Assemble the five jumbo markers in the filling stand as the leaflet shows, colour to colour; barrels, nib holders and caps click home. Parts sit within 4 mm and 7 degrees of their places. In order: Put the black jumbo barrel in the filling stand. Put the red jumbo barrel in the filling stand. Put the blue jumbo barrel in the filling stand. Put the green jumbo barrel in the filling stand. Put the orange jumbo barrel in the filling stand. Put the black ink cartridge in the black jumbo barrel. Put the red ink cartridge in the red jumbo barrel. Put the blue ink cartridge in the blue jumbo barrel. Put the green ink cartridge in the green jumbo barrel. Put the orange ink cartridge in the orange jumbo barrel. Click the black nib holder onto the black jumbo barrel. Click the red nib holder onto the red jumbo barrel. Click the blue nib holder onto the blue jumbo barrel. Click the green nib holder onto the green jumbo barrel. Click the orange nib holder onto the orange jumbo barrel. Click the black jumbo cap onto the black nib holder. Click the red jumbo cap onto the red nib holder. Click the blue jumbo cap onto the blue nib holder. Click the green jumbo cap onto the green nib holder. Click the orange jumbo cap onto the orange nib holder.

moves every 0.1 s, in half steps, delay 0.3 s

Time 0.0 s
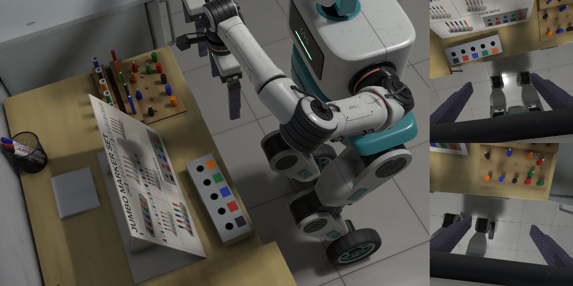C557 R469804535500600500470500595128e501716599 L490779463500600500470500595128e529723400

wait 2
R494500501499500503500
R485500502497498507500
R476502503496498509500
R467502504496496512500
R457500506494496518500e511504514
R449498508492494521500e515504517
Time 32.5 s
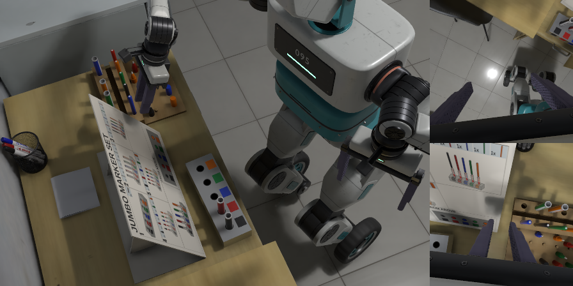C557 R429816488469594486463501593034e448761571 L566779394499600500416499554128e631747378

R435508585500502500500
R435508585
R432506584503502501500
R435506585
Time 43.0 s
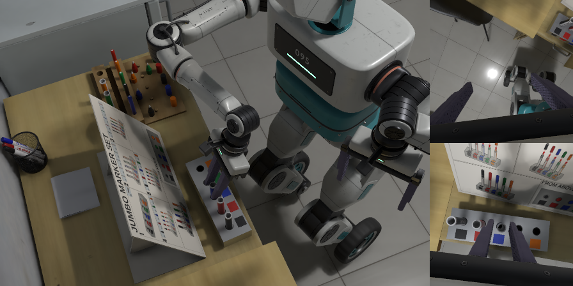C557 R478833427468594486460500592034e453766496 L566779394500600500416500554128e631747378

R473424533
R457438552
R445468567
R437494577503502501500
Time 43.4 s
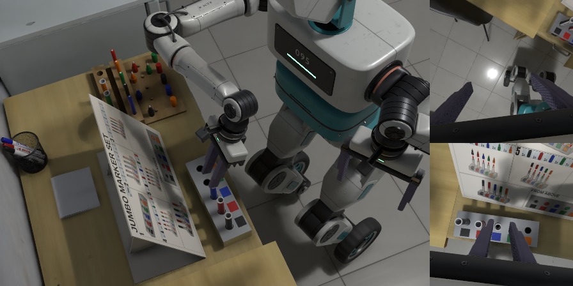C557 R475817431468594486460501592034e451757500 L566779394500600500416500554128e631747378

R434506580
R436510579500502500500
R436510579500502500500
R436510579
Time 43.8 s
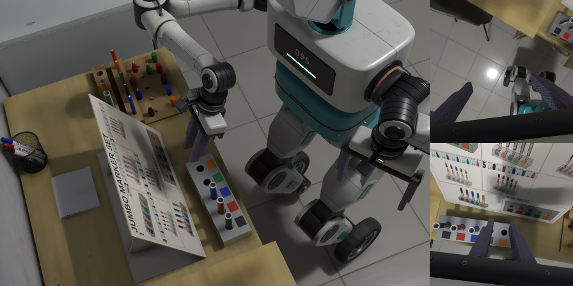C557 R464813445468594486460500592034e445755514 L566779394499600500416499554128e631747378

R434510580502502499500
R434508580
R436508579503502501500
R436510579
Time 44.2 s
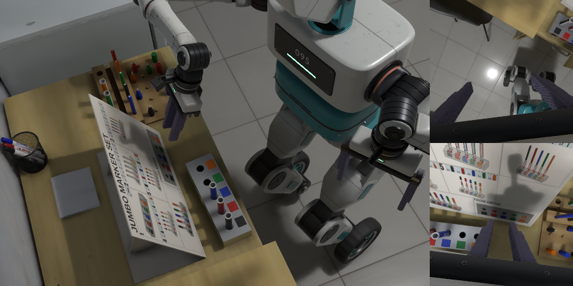C557 R449815463468594486461501592034e441758538 L566779394499600500416499554128e631747378

R433510579500504500500
R432508577500504500500
R428508575
R426508571
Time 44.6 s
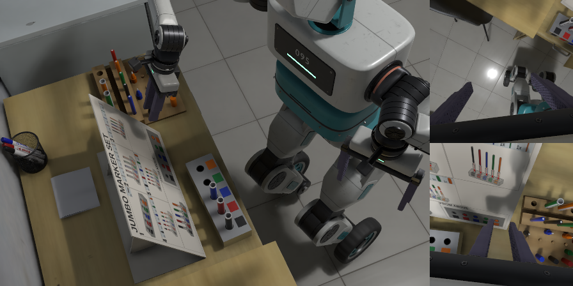C557 R433817483469594487463501593034e446762566 L566779394499600500416499554128e631747378

R422508564500502500500
R419510555
R420510542501502502500
R431510529
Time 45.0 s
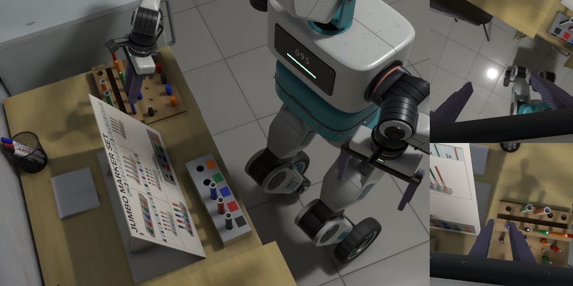C557 R416819499469594487464501593034e454764581 L566779394499600500416499554128e631747378

R453510515
R475510506
R491506501
hold
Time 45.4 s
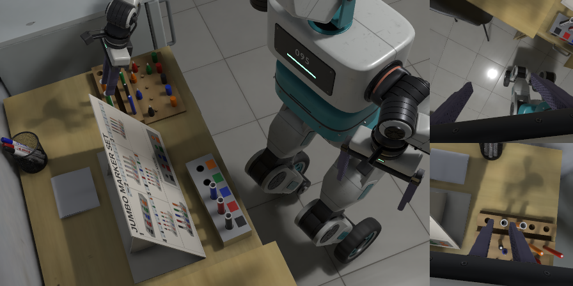C557 R402821506469594487465501594034e455764582 L566779394500600500416500554128e631747378

hold
hold
R500512500
R500526500
R502540499
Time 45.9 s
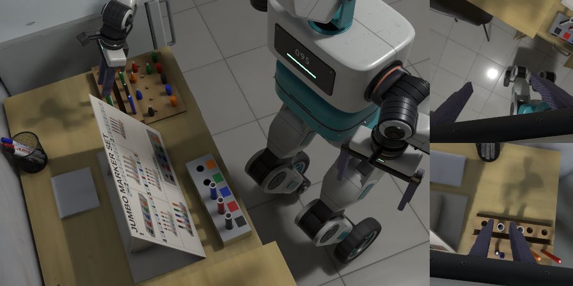C557 R401822506468594488465500594034e455765582 L566779394500600500416500554128e631747378

R502546499
R500538500
R500526500
R500514500
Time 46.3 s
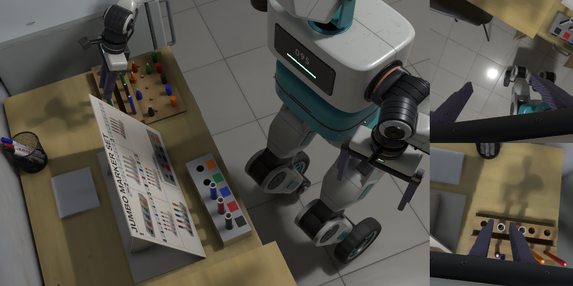C557 R401829506468594488465500594034e455766582 L566779394500600500416500554128e631747378

hold
hold
R500498500500500500466
hold
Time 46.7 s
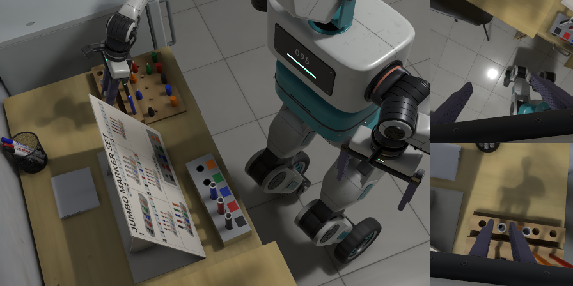C557 R401834506468594488465500594034e455767582 L566779394500600500416500554128e631747378

hold
hold
hold
hold
hold
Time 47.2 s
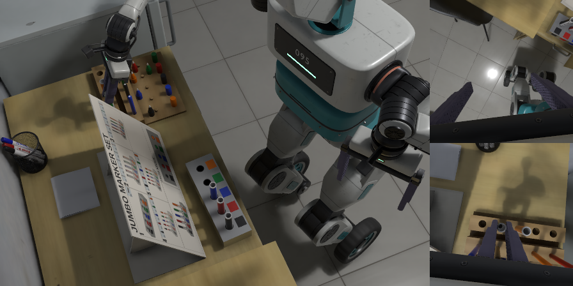C557 R401834506468594488465500594017e455767582 L566779394500600500416500554128e631747378

hold
R500486500
R500468500
R502442499e496482498
R506420499
R520408495
R538406489
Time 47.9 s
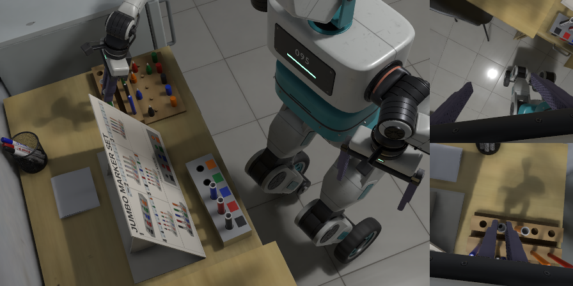C557 R401829506468594488465500594017e455765582 L566779394500600500416500554128e631746378

R560422479
R579444468
R584472450502498499500
R585496436e473486453
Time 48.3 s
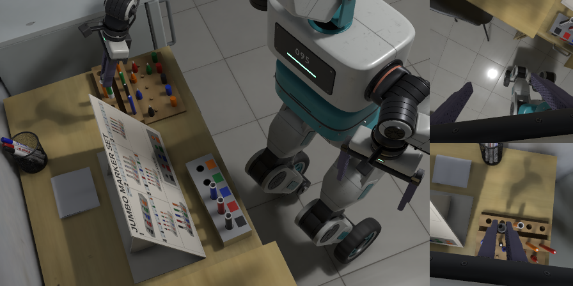C557 R407808504467594487465500594017e454761581 L566779394500600500416500554128e631746377

R580510425e469482439
R577514422499498498500
R574518422499496498500
R573520420
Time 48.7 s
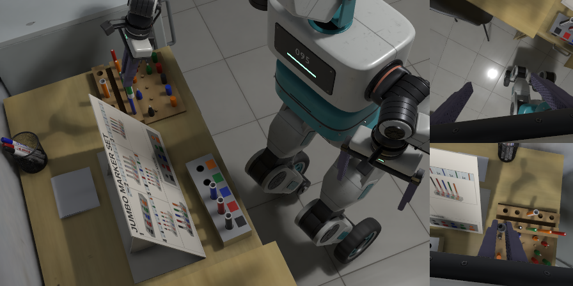C557 R423803494468594488464499593017e450759575 L566779394500600500416500554128e631746378

R572520418
R569520418500498500500
R570520419
R570520419497496499500
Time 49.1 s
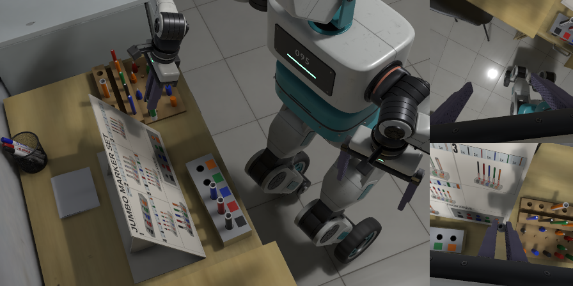C557 R442808474468594488463499593017e442757551 L566779394500600500416500554128e631747378

R570520419e510496398
R570520419
R566520424500498500500
R558520434
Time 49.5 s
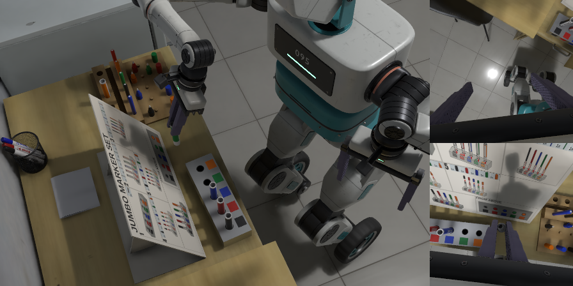C557 R456811458468594488461499592017e441757532 L566779394500600500416500554128e631747378

R540518454497498499500
R522516475
R510508489
hold
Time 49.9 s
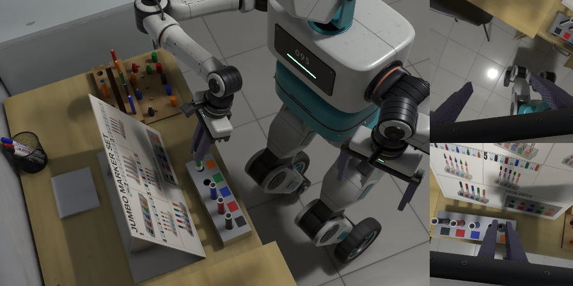C557 R471817440468594487460499592017e447757507 L566779394500600500416500554128e631747378

hold
hold
R498512501
R500524500
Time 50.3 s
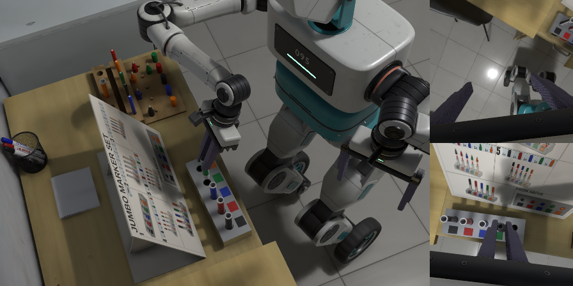C557 R473818438468594486460500592017e448758506 L566779394500600500416500554128e631747378

R500530500498500501500
R500530500
R500524500
R500520500
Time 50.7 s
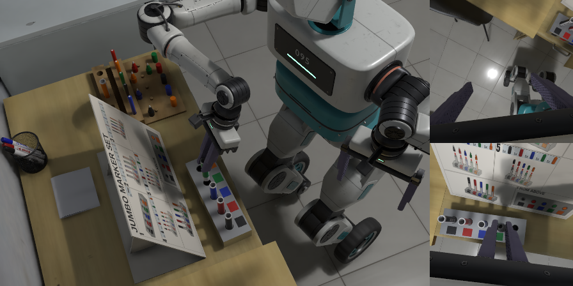C557 R473821438468594486460500592017e448759506 L566779394500600500416500554128e631747378

R500522500
R501524502
R498532501
R498544501
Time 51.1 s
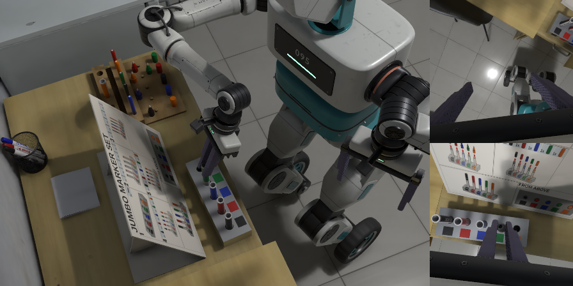C557 R473827438468594485460501592017e447762506 L566779394499600500416500554128e631747378

R498556501
R497566499
R497572502
R494532499
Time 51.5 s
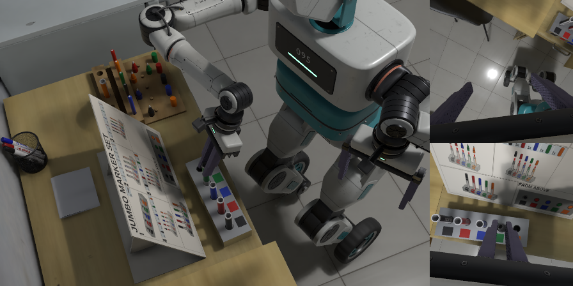C557 R473827438466593484460501592018e448762506 L567779395499600500416499554128e631747378

R496522500499500498500
hold
hold
hold
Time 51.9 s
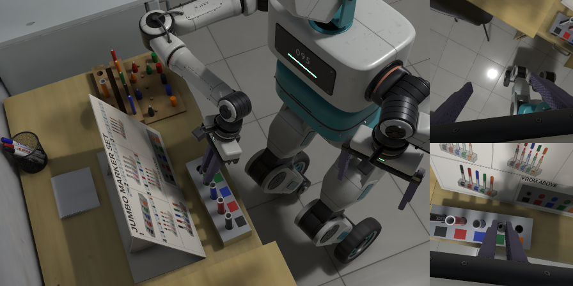C557 R473834438468594485460500592017e447766506 L567779395499600500416500554128e631747377

R497512499
R499504498
R499500498
R499496498
hold
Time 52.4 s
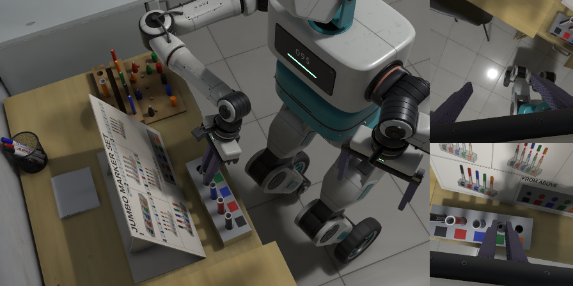C557 R473834438468594485460501592017e447766506 L566779394499600500416500554128e631747378

hold
R500496500500500500517
hold
hold
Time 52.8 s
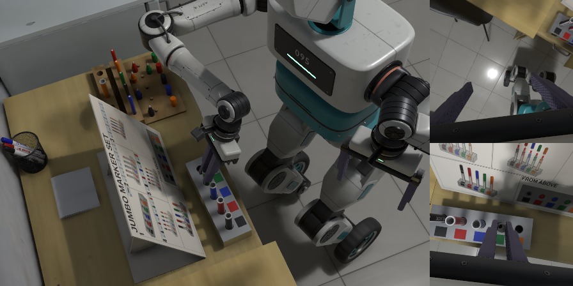C557 R473834438469594486460500592017e447766506 L566779394500600500416500554128e631747378

R500496500498500501500
hold
hold
R500494500
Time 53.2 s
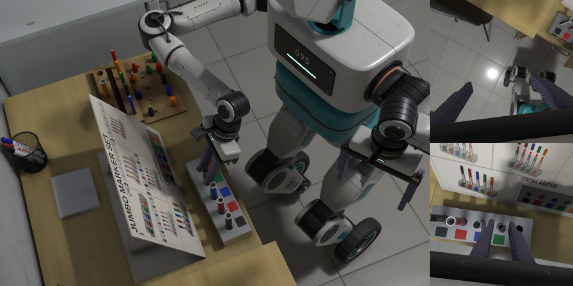C557 R473834438469594486460501592034e447766506 L566779394500600500416500554128e631747378

R500484500
R500462500
R498438504
R488424515
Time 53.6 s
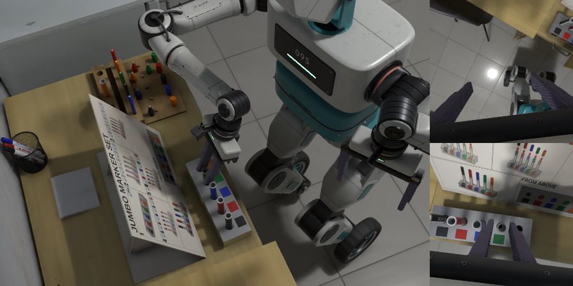C557 R473833438468594485460501592034e447765506 L566779394500600500416500554128e631747378

R471422529
R454440547
R441472564500502500500
R432496572
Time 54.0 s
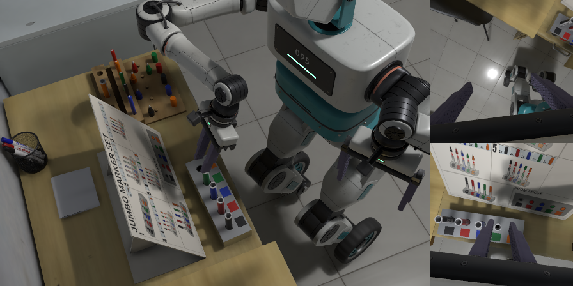C557 R471819440468594485460501591034e447759509 L566779394500600500416500554128e631747378

R430506574503502501500
R430508574
R430508574502502499500
R428510575
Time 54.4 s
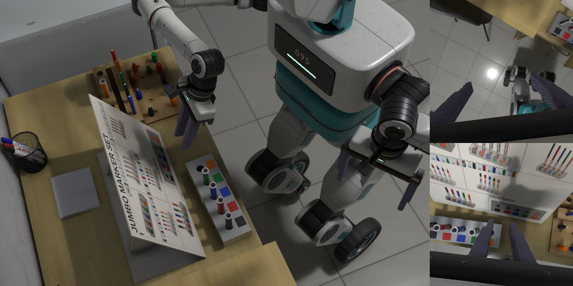C557 R456813457468594485461501592034e441757532 L566779394500600500416500554128e631747378

R428510575501502502500
R430510574501504502500
R432508572
R430508574
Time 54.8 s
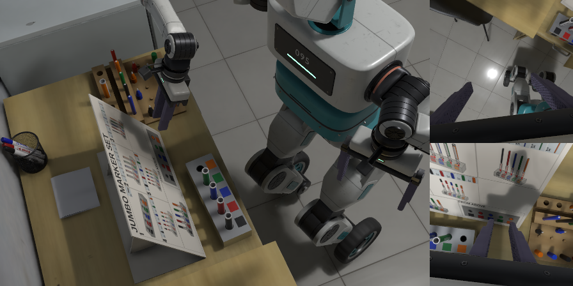C557 R440815474468594486462501592034e443760555 L566779394499600500416499554128e631747378

R428510575502502499500
R427508573
R428508570501502502500
R428508570
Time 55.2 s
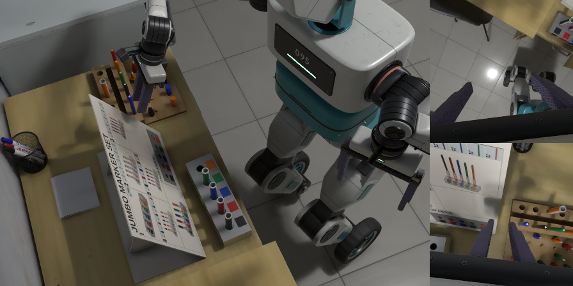C557 R426817488468594487463501593034e448762570 L566779394499600500416499554128e631747378

R426508571
R429510567500502500500
R436512560
R451510547501502502500
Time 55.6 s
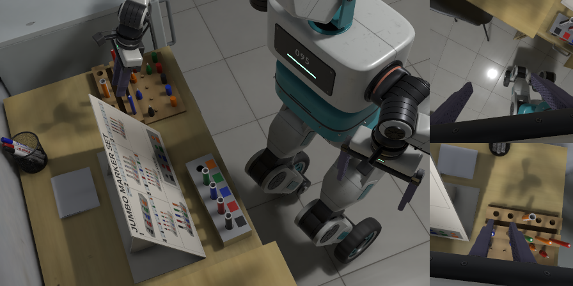C557 R408819506468594487464500593034e456764585 L566779394499600500416500554128e631747378

R468510529
R483508515
hold
hold
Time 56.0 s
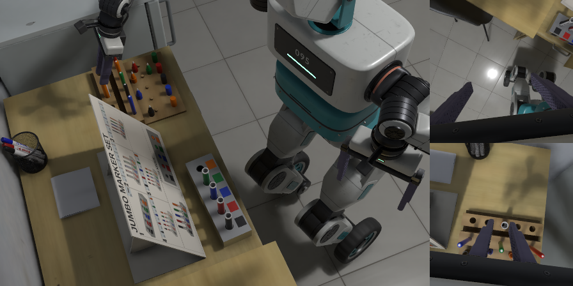C557 R398821516468594488465500594034e459764588 L566779394500600500416500554128e631747378

hold
hold
R502512499
R502526499
R502542499
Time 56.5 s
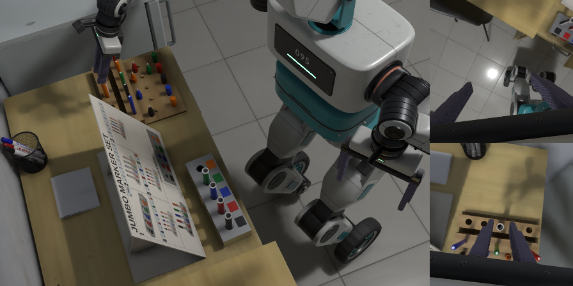C557 R396822518468594488465500594034e459765588 L566779394500600500416500554128e631747378

R500550500
R499540498
R500526500
R500512500
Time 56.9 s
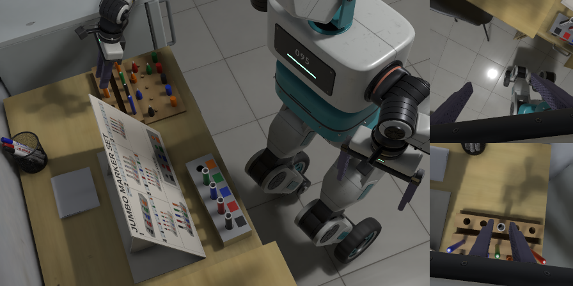C557 R397829517468594488465500594034e459765588 L566779394500600500416500554128e631747378

R500502500
hold
R500500500500500500466
hold
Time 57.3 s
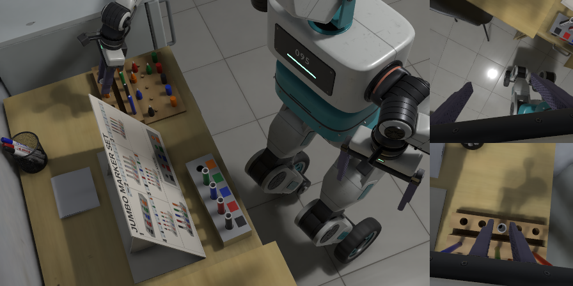C557 R397834517468594488465500594034e459766588 L566779394500600500416500554128e631747378

hold
hold
hold
hold
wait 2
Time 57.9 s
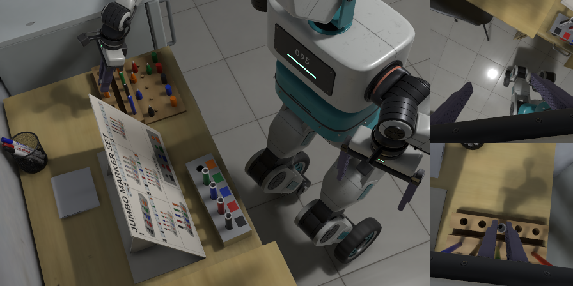C557 R397834517468594488465500594017e459766588 L566779394500600500416500554128e631747378

R500486500
R500470500
R502444499
R507424496e498482497 Le500500500
R519410486
R534410475
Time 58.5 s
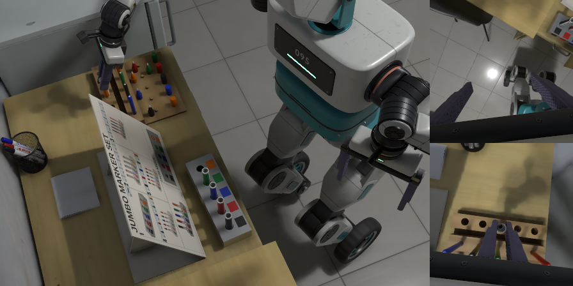C557 R396831517468594488465500594017e459766588 L566779394500600500416500554128e631747378

R554428462
R569448448
R577470438501498497500
R580488432
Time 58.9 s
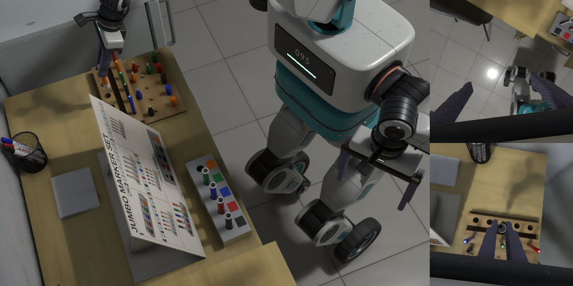C557 R402810513467594488465500594017e458762586 L566779394500600500416500554128e631747378

R578500428500498500500
R577508427e470486448
R577514427499498498500
R576514425499496498500
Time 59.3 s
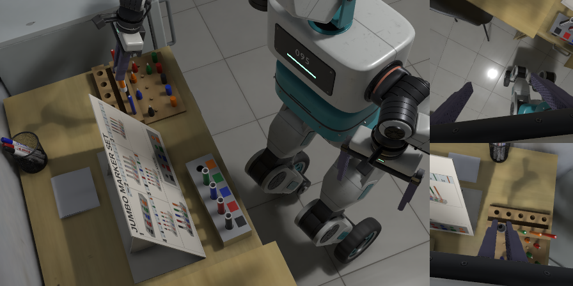C557 R417804501468594488464500593017e453760580 L566779394500600500416500554128e631747378

R573520424
R573522424499498498500
R572522425
R572522425497498499500
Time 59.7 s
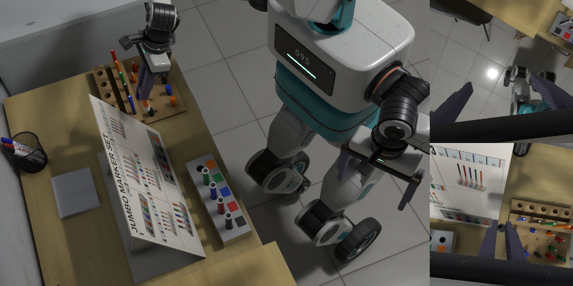C557 R436807482468594488462499593017e445757561 L566779394500600500416500554128e631747378

R573522424499496498500e494494398
R572522425500496500500
R566522431
R558522438
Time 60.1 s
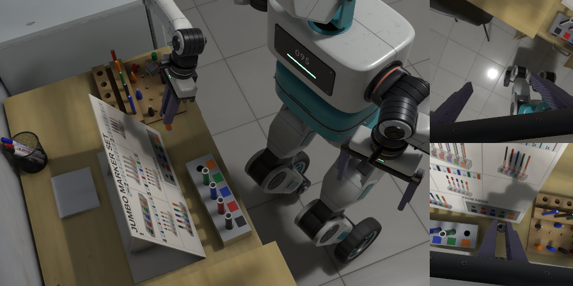C557 R453812466469594487461500592017e441757538 L566779394500600500416500554128e631747378

R539518457
R523514476
R511508491
hold
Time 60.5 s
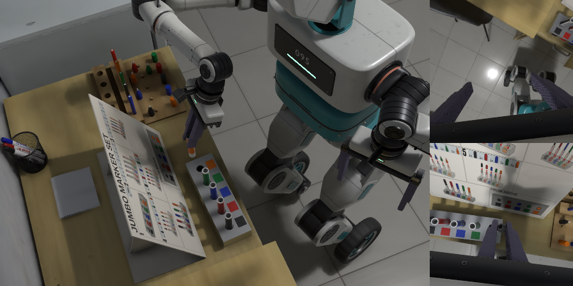C557 R466817451468594487460499592017e443757519 L566779394500600500416500554128e631747378

hold
hold
R498512501497498499500
R498522501
R498528501498500501500
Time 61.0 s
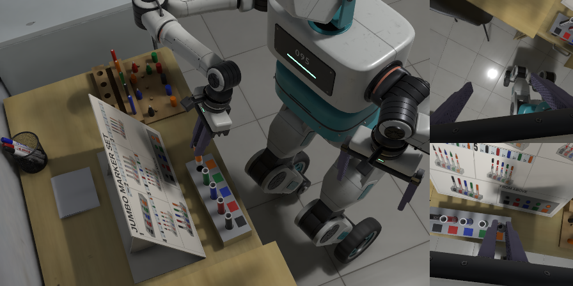C557 R468818449469594487460500592017e444758517 L566779394500600500416500554128e631747378

R501528502
R502526499
R500520500
R500520500
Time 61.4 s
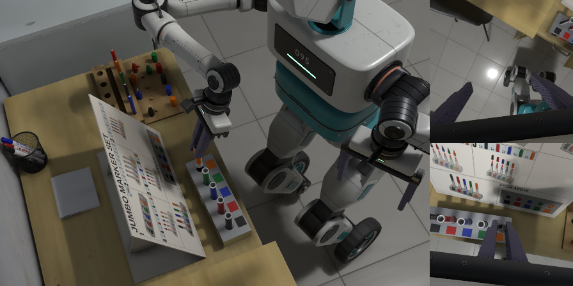C557 R468823449468594485460501592017e443761518 L566779394500600500416500554128e631747378

R500522500
R500530500
R500524500
R500530500
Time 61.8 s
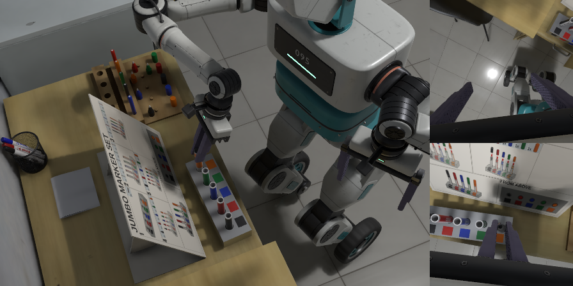C557 R468828449468594485460501592017e443764518 L567779394499600500416500554128e631747378

R497532499
R497536499
R496538500
R496528500
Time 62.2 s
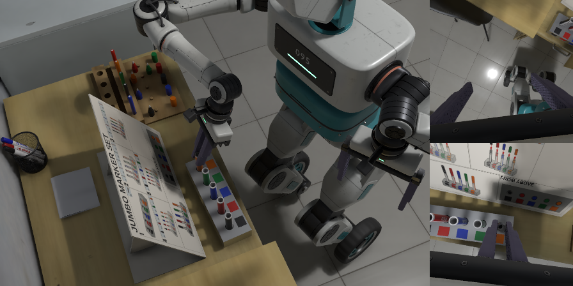C557 R468832449468593485460501592017e443765518 L567779395499600500416500554128e631747378

hold
hold
R497514499
R500506500
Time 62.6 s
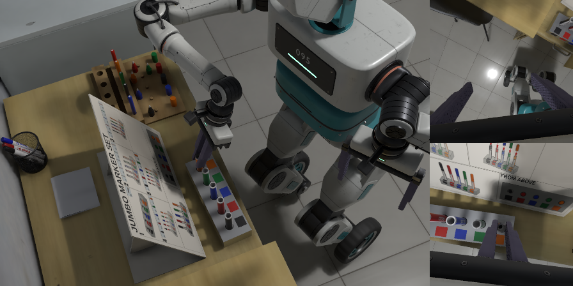C557 R468834449468594485460501591017e443767518 L567779395499600500416499554128e631747378

R500500500
R500496500
hold
hold
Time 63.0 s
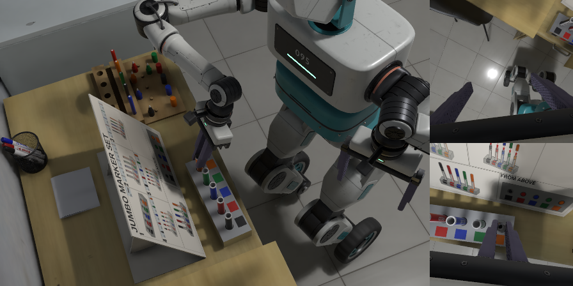C557 R468834449468594485460501592017e443766518 L566779394500600500416500554128e631747378

R500500500
hold
hold
hold
R500500500500500500517
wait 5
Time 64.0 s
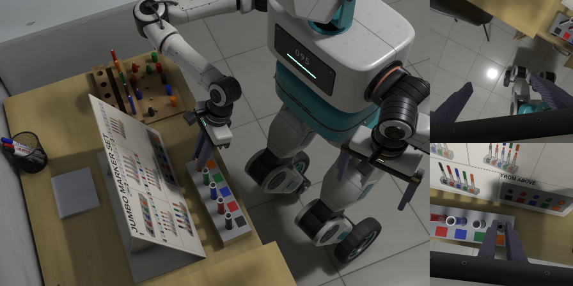C557 R468834449468594485460501592020e443766518 L566779394500600500416500554128e631747378

R500496500
R500482500
R500464500
R497444502
R490430511
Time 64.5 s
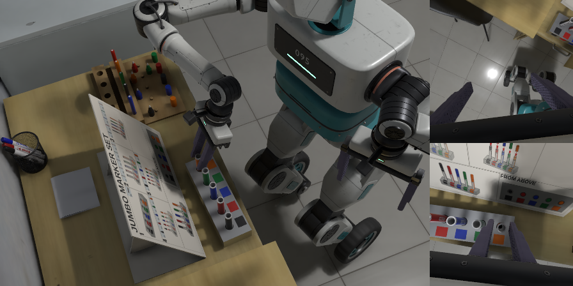C557 R468832449468594485460501591034e443765518 L566779394500600500416500554128e631747378

R476424526
R461436543501502497500
R450464559505502490500
R443490568508502486500
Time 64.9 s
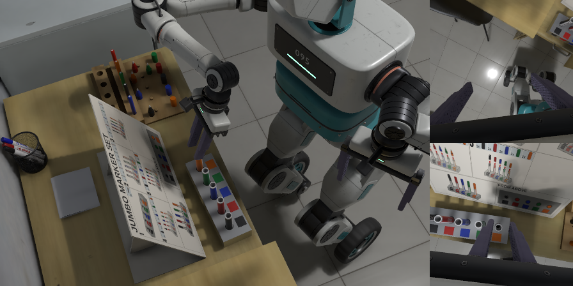C557 R466818452468594485460501591034e442758523 L566779394500600500416500554128e631747378

R438504571506502487500
R436510575506502487500
R437512577507502489500
R436510575505502490500
